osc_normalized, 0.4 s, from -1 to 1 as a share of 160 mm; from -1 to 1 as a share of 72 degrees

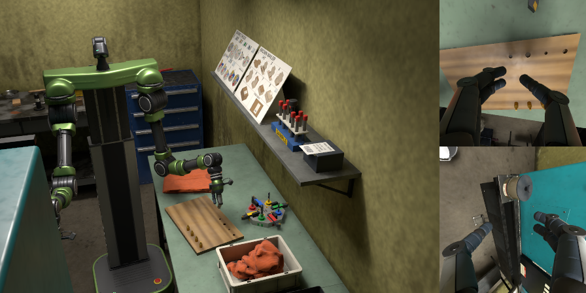R 777 -342 250, 67 -7 -74, 74 -7 67, 70, tips 0 -44 146, 12 43 147, -12 43 147. L 443 438 131, -7 4 -100, 99 -8 -7, 22, tips 0 20 145, 12 -19 147, -12 -18 146. Base. Camera 2133 -184 1386, -83 31 -46, 36 93 -1

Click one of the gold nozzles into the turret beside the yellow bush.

[0.000, -0.002, -0.001, 0.000, 0.000, 0.000, -0.12, 0.000, 0.000, 0.000, 0.000, 0.000, 0.000, 0.000, 0.000, 0.000, 0.050, -0.664, -0.134, -0.015, -0.030, -0.172, 0.65, 0.000, 0.000, 0.000, 0.000, 0.000, 0.000, 0.000, 0.000, 0.000, 0.000, 0.000, 0.000]
